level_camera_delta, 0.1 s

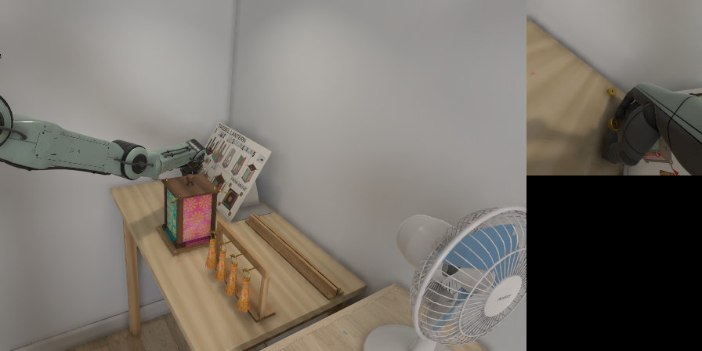R -254 660 1339, 12 99 9, -38 -4 92, 18, tips 22 30 129, 23 83 130, 8 52 90, -14 48 80. Base. Camera 660, 4 39 92, 99 -10 0

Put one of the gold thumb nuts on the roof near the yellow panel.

R500502500500500500499t500500500i500500500m500500500r501500501 B500500500
